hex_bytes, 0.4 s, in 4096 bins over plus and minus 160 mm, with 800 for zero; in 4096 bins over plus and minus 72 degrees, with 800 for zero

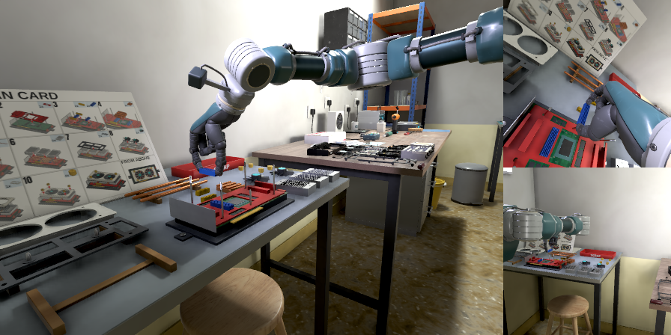R -94 122 563, -1 100 0, -76 -1 65, 29, tips 15 16 124, 15 77 125, 6 43 64, -10 41 57, -22 41 52. Base. Camera 213, -1 22 98, 100 3 0

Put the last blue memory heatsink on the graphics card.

5F05909248007FB7D9DA280080080080080080080080D7ED8018107F9800800800800800800
